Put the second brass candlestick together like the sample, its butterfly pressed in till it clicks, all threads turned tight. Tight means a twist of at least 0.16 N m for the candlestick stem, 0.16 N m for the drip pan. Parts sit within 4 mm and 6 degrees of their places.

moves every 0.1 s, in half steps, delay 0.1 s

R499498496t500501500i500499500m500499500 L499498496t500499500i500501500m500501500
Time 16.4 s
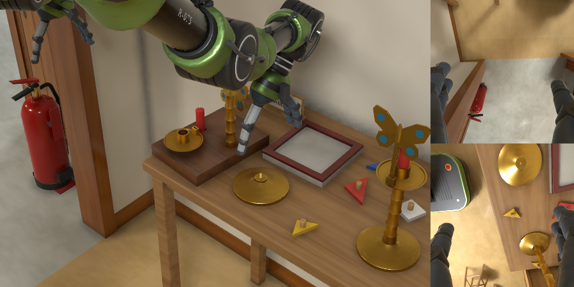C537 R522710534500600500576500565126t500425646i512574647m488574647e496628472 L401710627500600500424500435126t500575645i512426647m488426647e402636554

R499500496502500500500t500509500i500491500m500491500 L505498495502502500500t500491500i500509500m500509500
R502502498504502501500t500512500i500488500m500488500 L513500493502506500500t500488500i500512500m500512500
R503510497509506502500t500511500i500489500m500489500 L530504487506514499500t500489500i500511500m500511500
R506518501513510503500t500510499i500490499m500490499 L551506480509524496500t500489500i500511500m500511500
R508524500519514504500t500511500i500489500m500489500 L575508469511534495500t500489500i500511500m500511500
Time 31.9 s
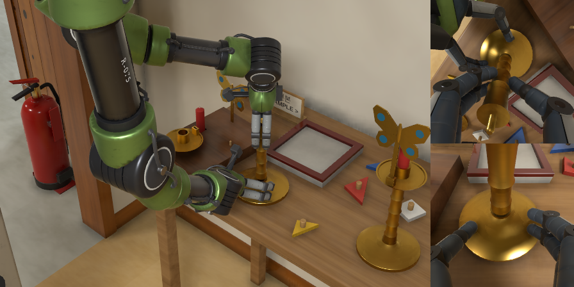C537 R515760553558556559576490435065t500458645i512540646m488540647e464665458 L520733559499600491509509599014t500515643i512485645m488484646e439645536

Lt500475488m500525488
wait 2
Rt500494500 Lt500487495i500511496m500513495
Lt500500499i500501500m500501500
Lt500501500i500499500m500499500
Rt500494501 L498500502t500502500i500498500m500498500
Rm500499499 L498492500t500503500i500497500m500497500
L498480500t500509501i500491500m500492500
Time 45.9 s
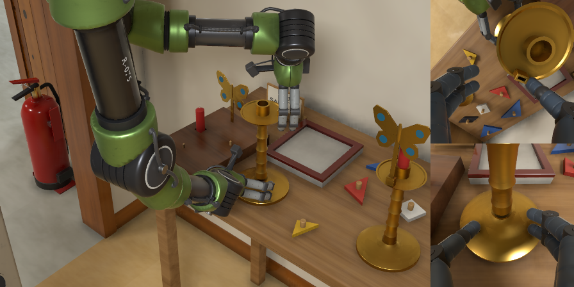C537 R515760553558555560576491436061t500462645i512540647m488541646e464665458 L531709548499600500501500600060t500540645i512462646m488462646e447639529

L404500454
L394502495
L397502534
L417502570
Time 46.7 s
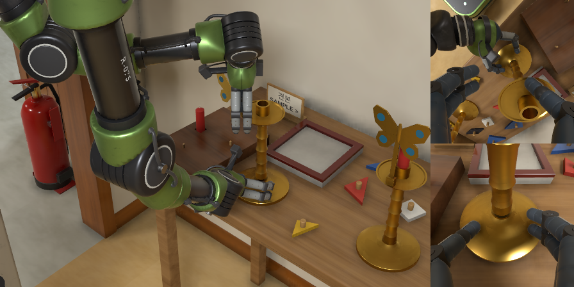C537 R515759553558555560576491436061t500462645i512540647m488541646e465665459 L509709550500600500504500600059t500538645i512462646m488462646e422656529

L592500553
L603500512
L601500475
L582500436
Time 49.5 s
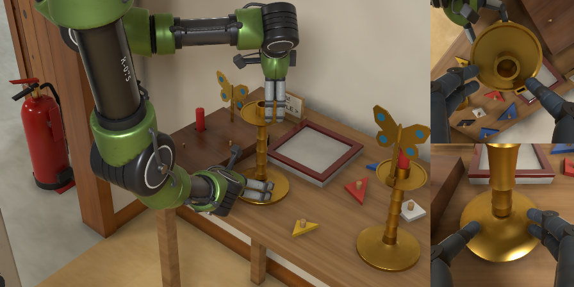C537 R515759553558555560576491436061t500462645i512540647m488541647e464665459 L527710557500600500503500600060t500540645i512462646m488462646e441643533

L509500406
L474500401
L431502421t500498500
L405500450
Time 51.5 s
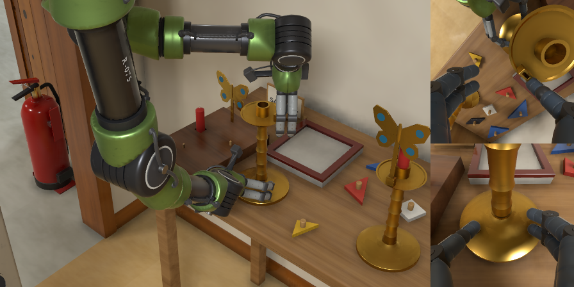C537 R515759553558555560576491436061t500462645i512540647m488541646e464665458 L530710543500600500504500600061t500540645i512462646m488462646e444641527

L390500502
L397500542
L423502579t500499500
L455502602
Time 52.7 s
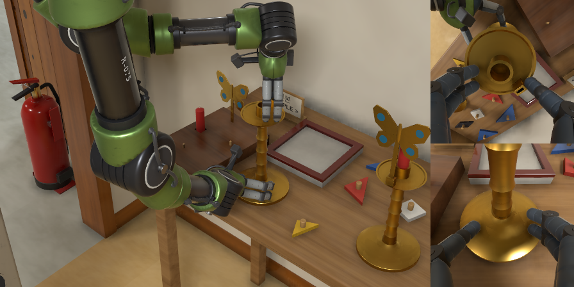C537 R515759553558555560576491436061t500462645i512540647m488541647e464665458 L527710559499600500503500600060t500539646i512462646m488462646e441643533

L492500393
L454500404t500500499
L417502433t500499499
L396500466
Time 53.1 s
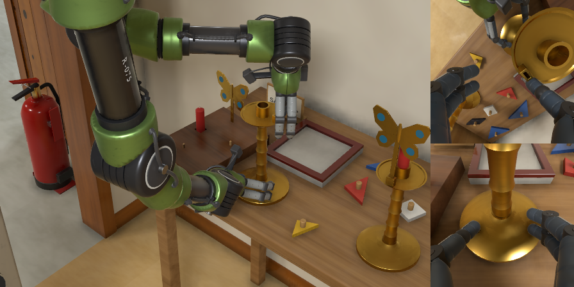C537 R515759553558555560576491436061t500462645i512540647m488541646e464665458 L529710542500600500504500600061t500540646i512462646m488462646e443642526

L392500510
L400500549
L429500584t500499500
L462502605
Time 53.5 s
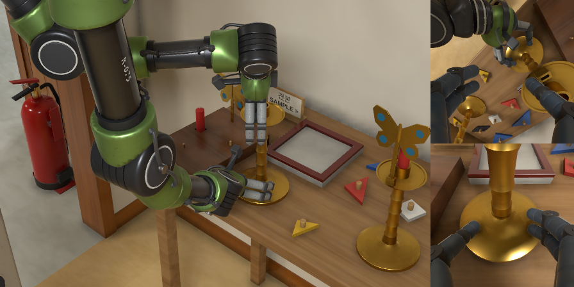C537 R515759553558555560576491436061t500462645i512540647m488541646e465665459 L513710540501600500504500600060t500539645i512462646m488462646e426654526

L508502609
L545502599
L566500565
L568500530t500502500
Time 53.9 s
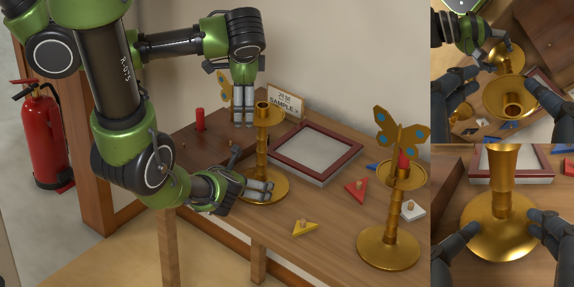C537 R515759553558555560576491436061t500462645i512540647m488541647e465665459 L511710556500600500504500600058t500538645i512462646m488462646e425654531

L548498505
L527498500
Lt500501500
Lt500501501
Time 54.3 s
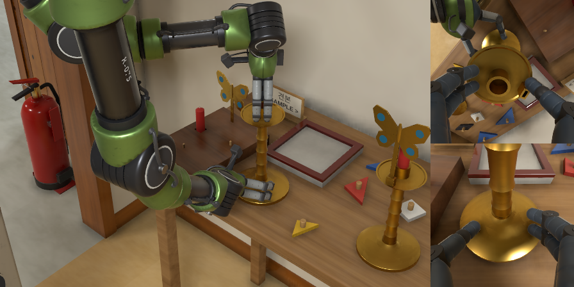C537 R515759553558555560576491436061t500462645i512540647m488541646e464665458 L520710560500600500503500600060t500539645i512462646m488462646e434649533

hold
L500500500
L510502498
L528502496
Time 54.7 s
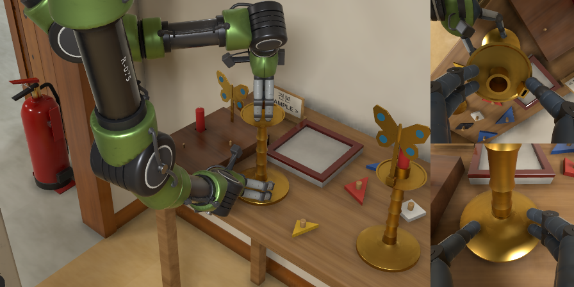C537 R515759553558555560576491436061t500462645i512540647m488541647e464665459 L520710560500600500504500600061t500540646i512462646m488462646e434648533

L549502483t500499500
L567502462
L563502434
L539500409
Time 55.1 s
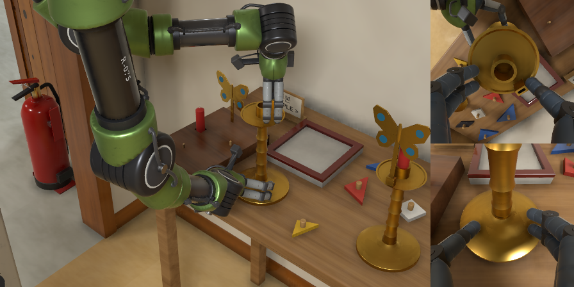C537 R515759553558555560576491436061t500462645i512540647m488541647e464665459 L526711558500600500503500600061t500540646i512462646m488462646e441644533

L499500398
L455500401t500498499
L420500428
L395500462
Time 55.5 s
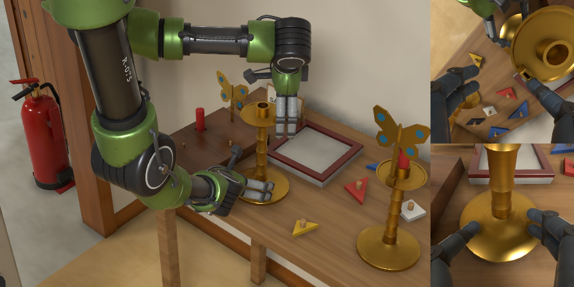C537 R515759553558555560576491436061t500462645i512540647m488541646e464665458 L529711543500600500504500600061t500540646i512462646m488462646e443641527

L391500506
L398502548
L426500580
L460502603
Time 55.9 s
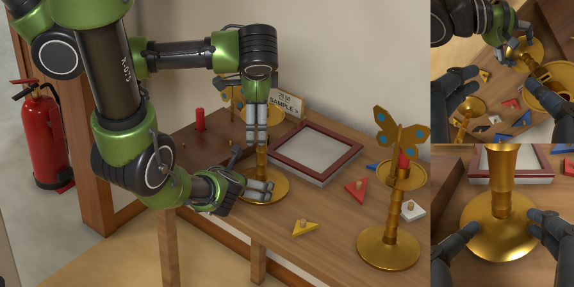C537 R515759553558555560576491436061t500462645i512540647m488541646e465665459 L514711540501600500504500600059t500538645i512462646m488462646e427653526

L504500608
L545502601
L580500572t500502500
L603500536t500502501
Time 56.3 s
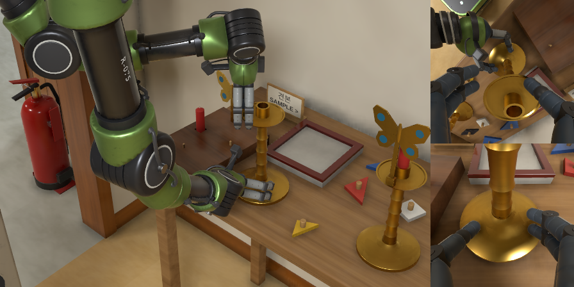C537 R515759553558555560576491436061t500462645i512540647m488541647e465665459 L511711556500600500504500600058t500537645i512462646m488462646e425654531

L605498495t500502501
L596498454t500502501
L568498419
L532498396
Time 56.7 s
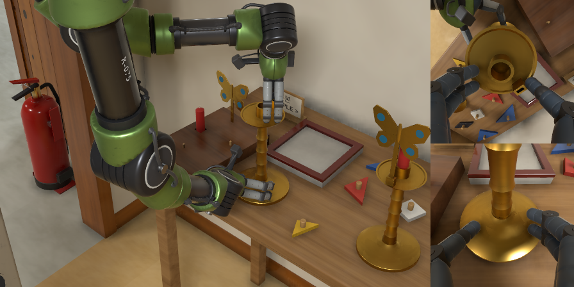C537 R515759553558555560576491436061t500462645i512540647m488541647e464665458 L527711558499600500503500600061t500540646i512462646m488462646e442643533

L488500394
L448500405
L415502433t500498499
L395502470
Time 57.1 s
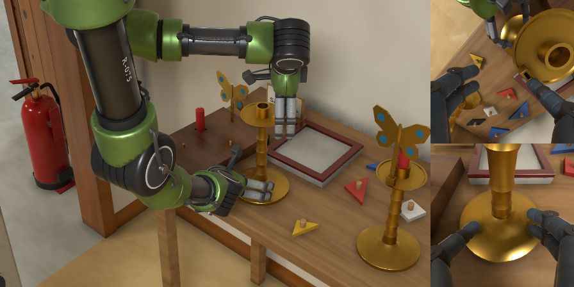C537 R515759553558555560576491436061t500462645i512540647m488541646e464665459 L529711542500600500504500600062t500541646i512462646m488462646e443642526

L392502512t500498499
L402500555
L429500586t500499500
L467500606
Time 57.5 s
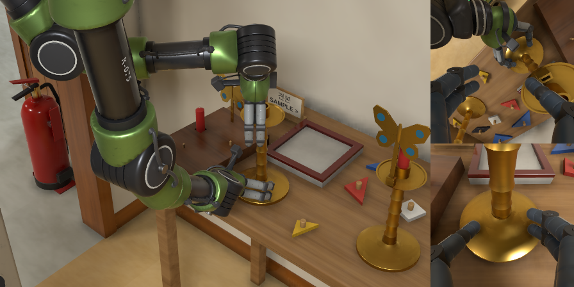C537 R515759553558555560576491436061t500462645i512540647m488541646e465665459 L513711541501600500504500600059t500539645i512462646m488462646e426654526

L512500608
L553502597
L585500567t500502500
L605500530
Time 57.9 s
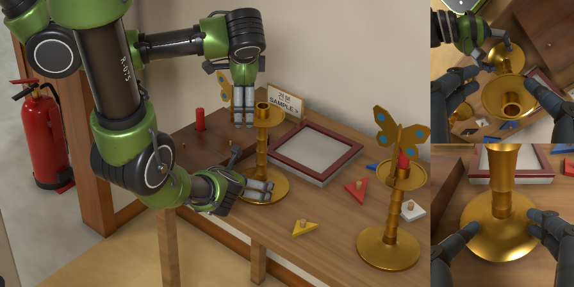C537 R515759553558555560576491436061t500462645i512540647m488541647e465665459 L511711557500600500504500600058t500537645i512462646m488462646e425654532

L605498484
L592498444
L563498414t500501500
L525500394t500501501
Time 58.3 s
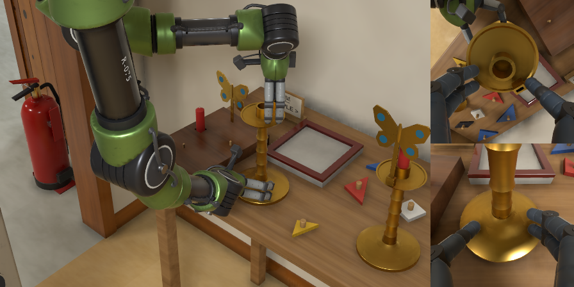C537 R515759553558555560576491436061t500462645i512540647m488541647e464665458 L527711558499600500503500600060t500539645i512462646m488462646e442642533

L483500395t500500501
L440500409
L411500440t500498500
L390500478
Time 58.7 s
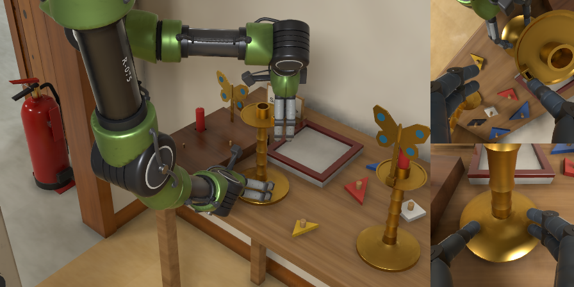C537 R515759553558555560576491436061t500462645i512540647m488541646e464665459 L528711542500600500504500600062t500541646i512462646m488462646e442642526

L394500522500494500500t500497499
L411502561500484500500t500498500
L447502592500472502500
L488502609498464502500
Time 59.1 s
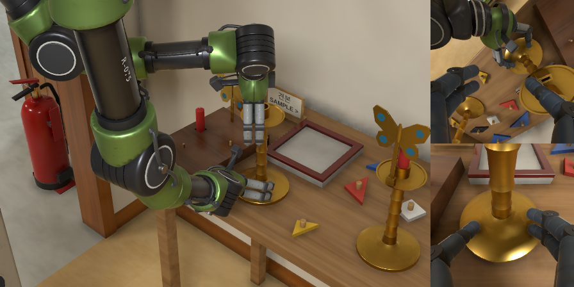C537 R515759553558555560576491436061t500462645i512540647m488541646e465665459 L513711541501600501501499600059t500538645i512462646m488462646e426654526

L525502601500464502500
L552500574500468500500
L553500543500476500500
L535498521t500502499
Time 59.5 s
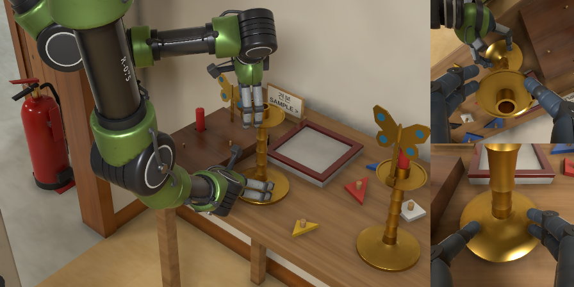C537 R515759553558555560576491436061t500462645i512540647m488541647e464665459 L513711556500600500482500598058t500538646i512462646m488462646e431651532

L516498509
hold
Lt500501500
hold
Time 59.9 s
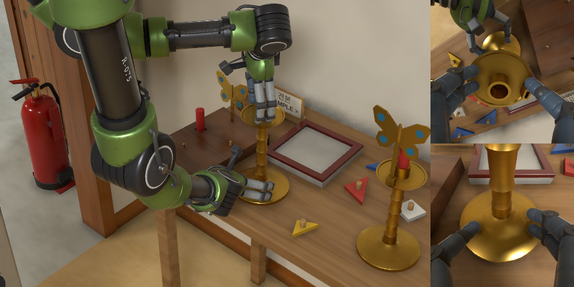C537 R515759553558555560576491436061t500462645i512540647m488541646e464665459 L518711559500600500476500597060t500539645i512462646m488462646e437647533

Lt500505500i500496500m500496500
L502500502500498500500t500515500i500487500m500487500
L502500502500494500500t500526499i500479500m500479500
L504502501500486500500t500525499i500481500m500481500
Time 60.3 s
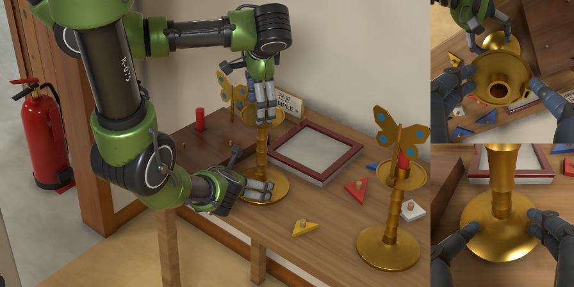C537 R515759553558555560576491436061t500462645i512540647m488541646e464665459 L518711559500600500476500597076t500548645i512455647m488455647e437647533

L506502501500480500500t500511500
L508502500500474500500t500501501
L510502500500474500500t500496501
L508508500500476500500
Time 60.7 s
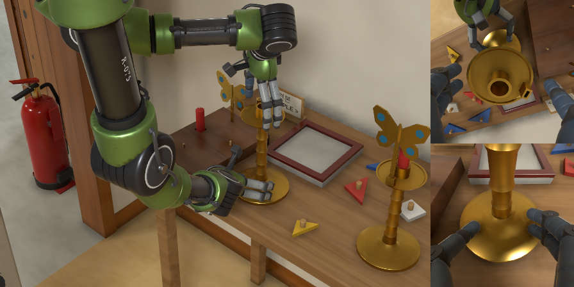C537 R515759553558555560576491436061t500462645i512540647m488541646e464665459 L519711559500600500465500594107t500564645i512440647m488440646e440644534

L506514501500482500500t500496500i500502500m500502500
L502520502t500496501i500504501m500504501
L500520502t500485501i500513501m500513501
Lt500496500i500503500m500503500
